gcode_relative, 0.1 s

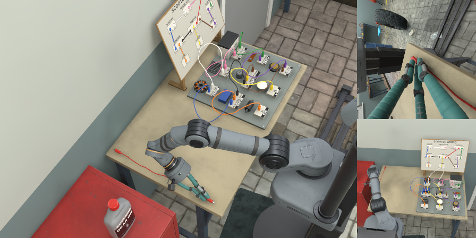R 388 260 7, -77 2 -64, 34 86 -38, 10. Base. Camera 2 911 1653, 34 -46 -82, -85 -52 -6

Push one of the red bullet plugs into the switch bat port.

G91 G1 X0.0 Y0.0 Z0.0 A0.0 B0.0 C0.0 S8.6
